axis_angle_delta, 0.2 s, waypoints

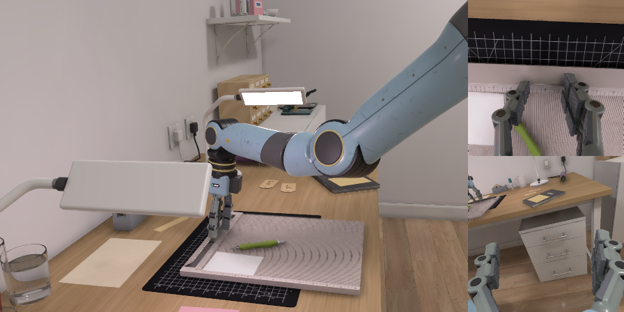R 397 -490 852, 72 68 -12, 66 -73 -18, 104. L 597 442 787, 10 10 -99, 70 -71 0, 42. Camera -303 856 1214, 86 -45 -25, -48 -88 -6

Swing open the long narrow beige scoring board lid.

right position: 0.0 0.0 0.0
left position: 0.2 0.3 0.2; rotation: 0.74 -0.68 0.01 2.2; gripper: 5.6
